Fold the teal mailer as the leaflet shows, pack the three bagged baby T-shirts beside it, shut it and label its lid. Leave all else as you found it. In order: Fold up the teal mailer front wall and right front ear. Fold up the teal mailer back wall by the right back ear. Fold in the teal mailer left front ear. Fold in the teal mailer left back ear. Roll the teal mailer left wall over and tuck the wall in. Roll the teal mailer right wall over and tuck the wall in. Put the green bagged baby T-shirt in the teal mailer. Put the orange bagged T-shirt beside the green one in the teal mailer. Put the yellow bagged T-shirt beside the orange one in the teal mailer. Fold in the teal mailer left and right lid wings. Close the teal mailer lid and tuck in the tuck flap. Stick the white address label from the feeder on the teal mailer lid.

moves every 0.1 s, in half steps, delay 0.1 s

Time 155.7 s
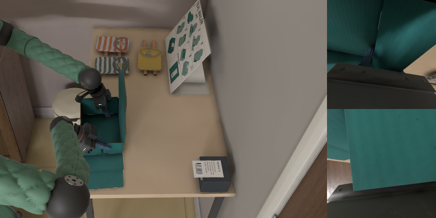C548 R475815481580560507491500600002e457721370 L467824536529596505485500599042e343772599

L499496498499500498506
hold
hold
hold
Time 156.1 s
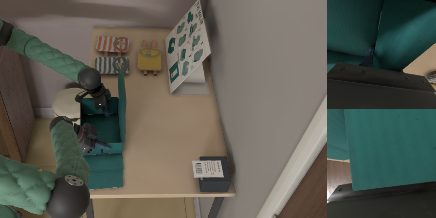C548 R475815481580560507491500600002e457721371 L467824536530595505485500599041e343772599

R498504500 L500498502499500498510
R498508500 L499498506499502496490
R499510498 L499496514503500495490
L498498518505498497460
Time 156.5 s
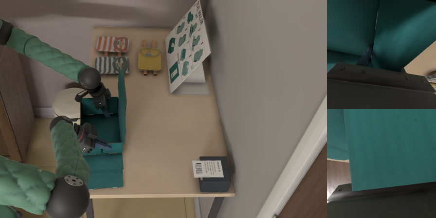C548 R475815481580560507491500600002e457721371 L467824537530595505486499599052e342772600

L500496518507498498460
L502492517506498493490
L503492513503498488490
L505490514498500485490
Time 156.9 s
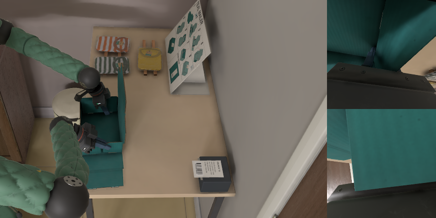C548 R475815482580560509490499599002e457721371 L466824538531595507485498599033e342771601

L505490512494502482490
L506488510493504480490
L506486508491504477490
L506484508491504477490
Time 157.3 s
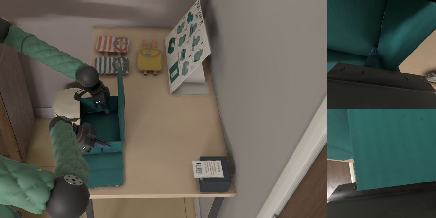C548 R474815482581558509490500599002e457721371 L467823539535594503486502599027e339771602

L505486505499502479490
L505488505507500479490
L505490503507500481490
L505492503504500484490
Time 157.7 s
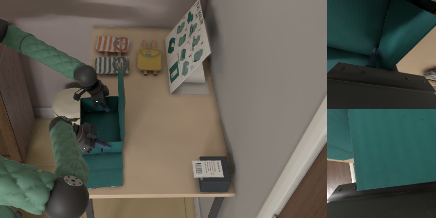C548 R475815482580559509490499600002e457721371 L467822540539592505485501599021e338771602

L504492501501502486490
L502492500499502485491
L502492499499502485491
L502492499499502487492
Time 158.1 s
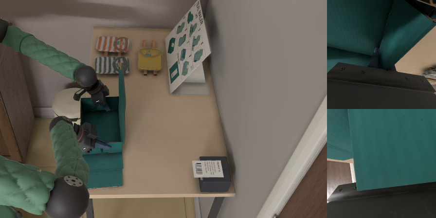C548 R475815482580559508491499600002e457721370 L467822541540592506485500599014e337771602

L503492497499502487493
L501492496499502487493
L501492494499500487494
L501492494499500487495
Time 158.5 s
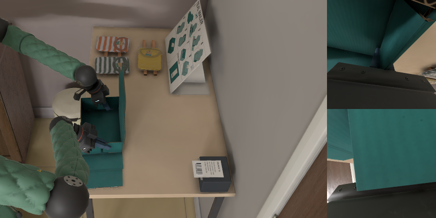C548 R475815482580559508491499600002e457721370 L467822541540591506485499599010e337771602

L502492492499502489495
L502492492499502489495
hold
hold
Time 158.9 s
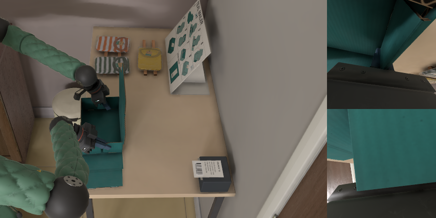C548 R475815482580559508491499600002e457721370 L468822541540591507486499599009e338771603

hold
hold
hold
hold
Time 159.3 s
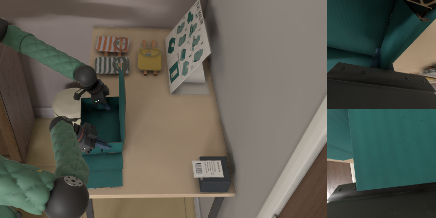C548 R475815482580559508491499600002e457721370 L468822541540591507486499599008e338771603

L499498494502498499500
L499502496508498510500
L497506495510496517500
L493510494510494525500
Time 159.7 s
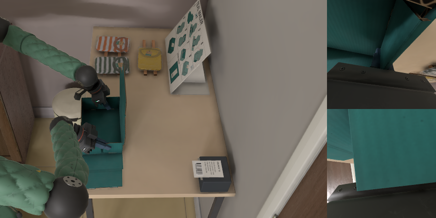C548 R475815481580560508491499600002e457721370 L468822541539592508487497599009e339770602

L493512496503494528500
L495512497496498526500
L496508499491500520500
L497502497486502513500
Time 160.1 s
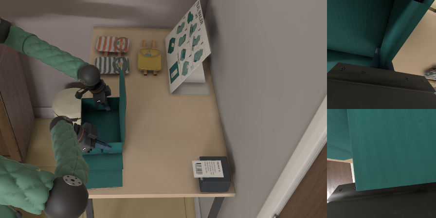C548 R475815482580560507491500600002e457721371 L468824541531595504488500599009e341771601

L495500497483502510500
L495496497481504510500
L495496497489502510500
L495496497498498510500
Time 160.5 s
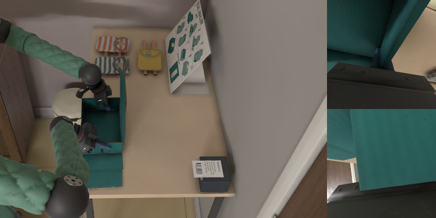C548 R475815481580560507491500600002e457721370 L468824541531595503489501599009e341771602

L495498497500498510500
hold
hold
hold
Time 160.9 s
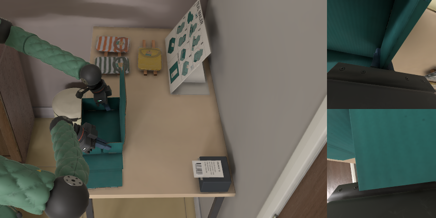C548 R475815481580560507491500600002e457721370 L468824541531595504488500599008e341771601

R499510496500502500508 L504498501497500495508
L510498500497502481500
L516498502500502465500
L514498501501502461508e458506504
L510504500499500469500e468506503
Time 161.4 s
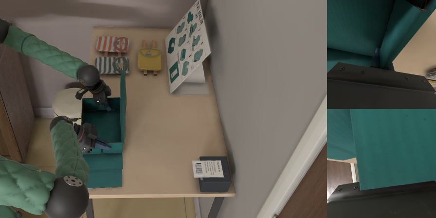C548 R475815481580560507491500600003e457721371 L469823541541591504489501599010e337771602

L504512501e480510497
L502518500
L502522500
hold
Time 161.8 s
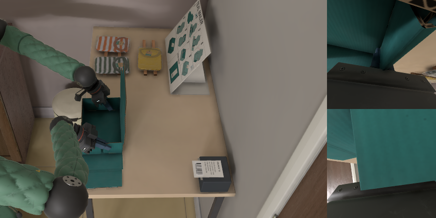C548 R475815481580560507491500600003e457721371 L470823541547588504489501599010e336771603

L500522500499500489510
L500524500498500491505
L500526502500500492520
L499528504506498491500
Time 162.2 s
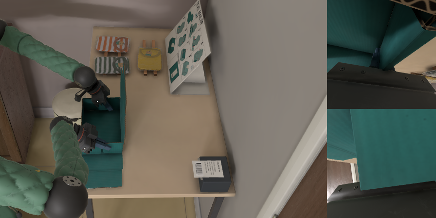C548 R475815481580560507491500600003e457721371 L470823541547588504489502599015e335771602

L499530506513494491500
L499530504515492491500
L499530504515492491500
hold
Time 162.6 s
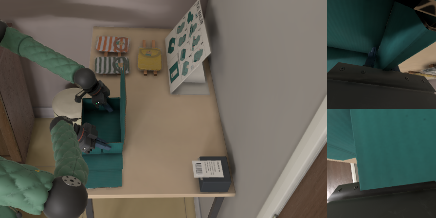C548 R475815481580560507492500600003e457721371 L470824543546588512485494599030e337773601

R499508498500500500540 L501526496504496491497
R499506498500500500540 L502508492493502488496
R497502497500500502540e501498504 L502488490485508486500
R484500500499496512540e502490499 L499486494488508489497
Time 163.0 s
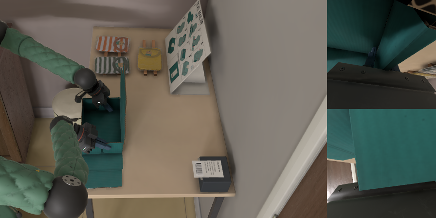C548 R475816481580560507492500600009e457722371 L470823542546588510486496599026e336773601

R467494508499494522540e503486497
R469492536500496518500e504494526 L497492495499502494497
R478492563500498508500e502508558
R490494564504498507500e501510548 L496500499500500498497
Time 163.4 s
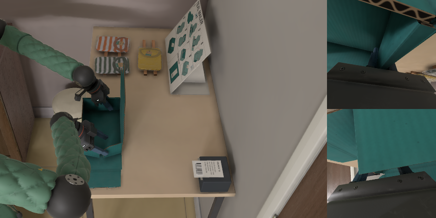C548 R470816487572569508489500599071e458720376 L470822542550586503489502599020e333771603

R501492548509496513500e500504516 L498506500
R511486538517492525500e502492484 L499506496500500500497
R520482536523488532500e502486467
R529484532523488530500e501488471 L499502494500500500497
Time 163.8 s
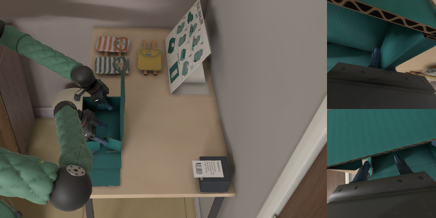C548 R471813498561577518485489598071e458718374 L470822542550586504489502599014e333771603

R532488530519490525500e501490486 L499502496
R535490527511494515500e501494502 L499502498500500498497
R528496519e502498515
R516498510
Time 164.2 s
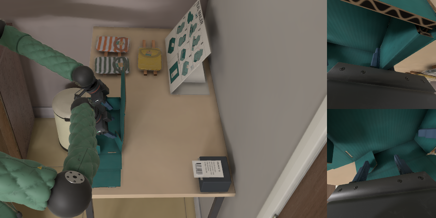C548 R478812505547583529483476596070e459716373 L470822542550586504489502599010e333771603

hold
hold
hold
hold
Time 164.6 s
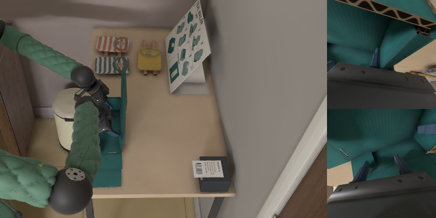C548 R480812506547583529483476596070e459716373 L470822542550586504489501599010e333771603

Re489532493
Re478564482
R499500498e470576478
Re469574482
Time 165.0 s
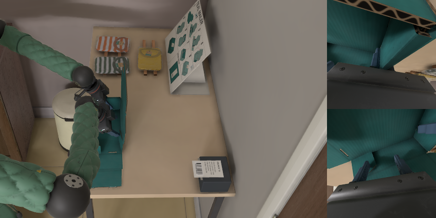C548 R480812505547583529483476596070e455726369 L470822542550586504489501599010e333771603

Re466574486
Re464574487
R498498500502500499500e463572491
Re462570495
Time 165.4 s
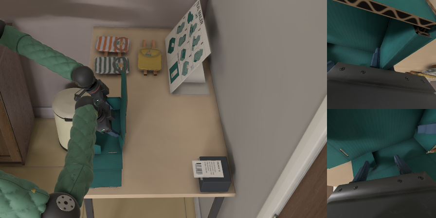C548 R480812505547583530483476595070e447741365 L470822542550586504489501599010e333771603

Re459570498
Re458568502
Re455568505
Re453568507
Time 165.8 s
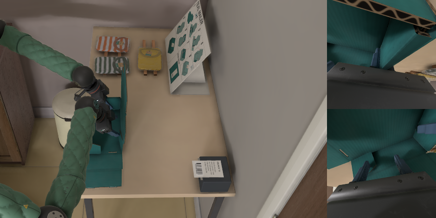C548 R480812506547583530482475595070e438756364 L470822542550586504489501599010e333771603

Re454564511
Re451564515
Re451560517
Re448560520
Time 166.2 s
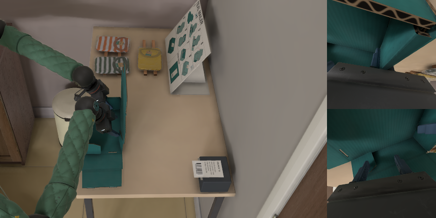C548 R480812506547583530482475595070e427770366 L470822542550586504489501599010e333771603

Re449558524
Re448554526
Re445552530
Re444550534
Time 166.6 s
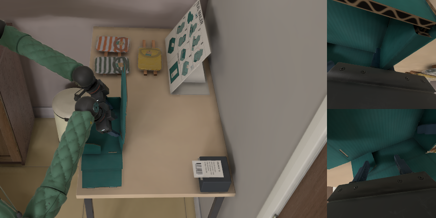C548 R480812506547583530482475595070e415782370 L470822542550586504489501599010e334771603

Re446548536
Re450542535
R499496498
hold
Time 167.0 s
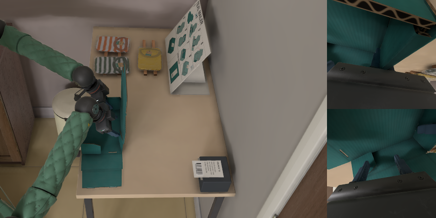C548 R479812506547583530482475595070e405790375 L470822542550586504489501599010e334771603

hold
hold
R482462481500500500460 L499502496498500500495
R464432460502500500460 L499502496498500500495
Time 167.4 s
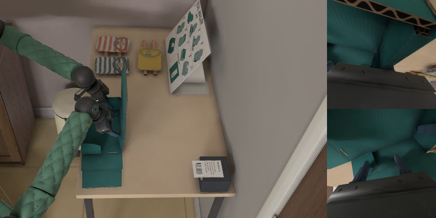C548 R478809504547583530482475595070e405790373 L470822542550586504489502599010e334771603

R467440434509496506460 L499502496499500498495
R478464414518490513460
R487484404523488516464
R491492403525488516500e469488391
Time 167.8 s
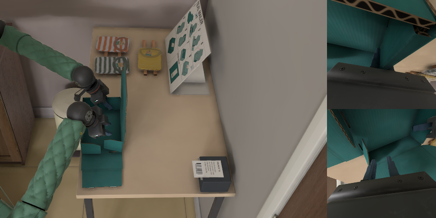C548 R473800487539582542479463591029e400790354 L470822542550586504489502599009e334771603

R493496403523488514500e470482390
R495496404523488514500
R497498403523488516500
R502502402523488516500
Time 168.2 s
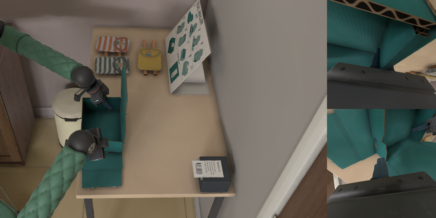C548 R472800466525577559477446581000e392785330 L470822542550586504489502599009e333772603

R507504405523488514500
R512510402523488516500 L500502500498500500500
R518512401523488516500 L500502500486500499500
R517512414523490514500 L500502502474500498500
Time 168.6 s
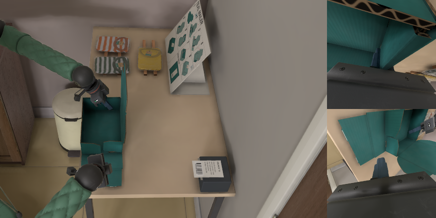C548 R474802448513569571477432570000e386779315 L470822542551586503489503599009e333771603

R511514455514494510500 L497502503468500496500
R503520503 L499502506470500497500
R500528541 L499502506480500497500
R501538554
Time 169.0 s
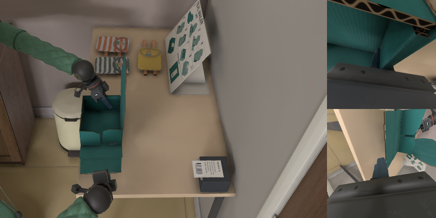C548 R477807443506563577479425563000e384778312 L470822542553583483490526596009e327769606

R502542558
R502544552 L500502500502498500500
R501532529 L500502498514498501500
R499520512500500498540 L499502496526500504500
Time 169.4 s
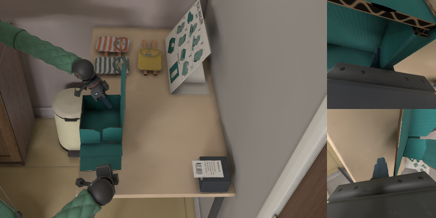C548 R478816453506563577479425563000e385784321 L470822542553584487490522597009e328770606

R499504522500500498540 L500502492530500503500
R496492549500500500540 L500504492530500503500
R497478563500500500540 L499502494520500503500
R496472565500500500528
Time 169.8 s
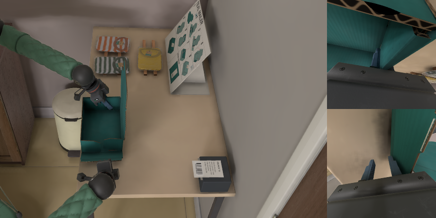C548 R477816460506563577478425563049e387785325 L470822542551586503489503599009e332771603

R495464561
R494458556
R495460554
R493466552
